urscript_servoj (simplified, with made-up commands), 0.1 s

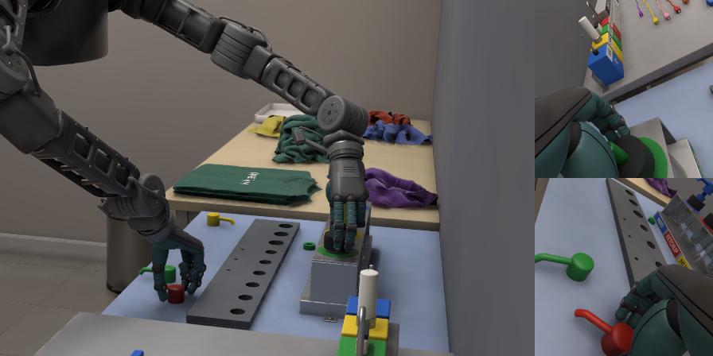R joints 45 66 -101 115 31 -19 17, 318 -191 22, 0 0 -100, 50 87 0, 43, tips 15 18 124, 24 76 125, 6 76 126, -10 40 66. L joints 65 -3 -85 43 90 -45 -38, 599 -133 130, 0 0 -100, -28 96 0, 60, tips 15 -9 124, 24 -84 125, 6 -84 125, -10 -40 66. Torso joints 461. Base. Camera 712 -1510 559, -17 96 -23, 98 19 4
right: servoj([0.7770, 1.1525, -1.7559, 2.0136, 0.5467, -0.3284, 0.2938])
right: rq_move(141)
right: set_thumb([0.015, 0.018, 0.124])
right: set_index([0.024, 0.076, 0.125])
right: set_middle([0.006, 0.076, 0.126])
right: set_ring([-0.010, 0.040, 0.066])
left: servoj([1.1350, -0.0505, -1.4799, 0.7506, 1.5745, -0.7768, -0.6630])
left: rq_move(97)
left: set_thumb([0.015, -0.009, 0.124])
left: set_index([0.024, -0.084, 0.125])
left: set_middle([0.006, -0.084, 0.125])
left: set_ring([-0.010, -0.040, 0.066])
set_torso([0.461])
set_base([0.000, 0.000, 0.0000])

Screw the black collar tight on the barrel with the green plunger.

right: servoj([0.7746, 1.1514, -1.7553, 2.0116, 0.5441, -0.3276, 0.2951])
right: rq_move(140)
right: set_thumb([0.015, 0.017, 0.124])
right: set_ring([-0.010, 0.041, 0.066])
left: servoj([1.1695, 0.0068, -1.6023, 0.9028, 1.3712, -0.6625, -0.1708])
left: rq_move(96)
set_torso([0.462])
